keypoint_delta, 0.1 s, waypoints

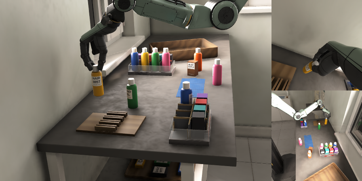R -163 309 1159, -1 100 1, -87 -1 49, 15, tips 20 38 148, 30 71 150, 8 72 150, -13 49 72. Base. Camera 482, -2 34 94, 100 6 0

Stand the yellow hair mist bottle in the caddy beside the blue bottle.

R529480464490500510512501490t500510497i500495498m499495498r500501497
